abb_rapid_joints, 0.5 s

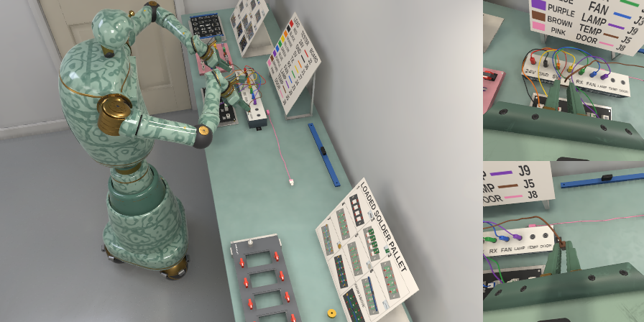R joints 71 10 -73 93 66 -113 101, 567 -4 156, 60 -2 -80, 10 -99 10, 11. L joints 91 65 -100 123 56 -72 96, 531 285 168, 69 1 -72, 1 -100 -1, 15. Torso joints 343. Base. Camera 340 -1516 1448, 8 68 -73, 98 -17 -5
T_ROB_R: MoveAbsJ [71.2,10.1,-73.4,92.5,65.7,-113.0,101.0], vmax, fine, tool0;
T_ROB_R: g_MoveTo 11.0;
T_ROB_L: MoveAbsJ [90.8,64.5,-100.1,123.0,56.2,-72.5,95.6], vmax, fine, tool0;
T_ROB_L: g_MoveTo 15.0;
Set_torso [343.1];
Set_base [0.0,0.0,0.0];

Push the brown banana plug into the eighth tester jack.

T_ROB_R: MoveAbsJ [72.2,-8.2,-76.7,63.6,48.3,-93.2,98.8], vmax, fine, tool0;
T_ROB_R: g_MoveTo 0.2;
T_ROB_L: MoveAbsJ [90.8,68.6,-99.4,120.0,57.2,-67.1,88.0], vmax, fine, tool0;
T_ROB_L: g_MoveTo 0.0;
Set_base [-0.1,0.2,0.0];
